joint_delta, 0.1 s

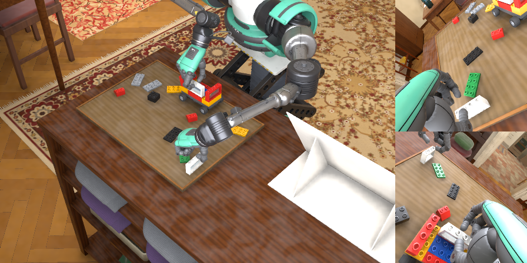R joints 125 8 -92 105 75 -80 88, 444 147 913, -7 4 -100, 97 24 -6, 8, tips 18 30 106, 18 62 108, 6 45 63, -10 42 56, -22 41 51. L joints 117 57 -99 56 131 -84 -78, 615 383 882, 1 0 -100, -25 97 0, 12, tips 17 -28 107, 18 -65 108, 7 -44 75, -10 -40 66, -22 -39 59. Torso joints 126. Base. Camera 1163 1217 1969, -40 -59 -70, -82 57 -1

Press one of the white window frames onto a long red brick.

R500500500500500500500503t500498500i500501500m500500502r500500500l501499501 L500500500500500500500501t500500500i500500500m500500500r500500500l500500500 B500500500
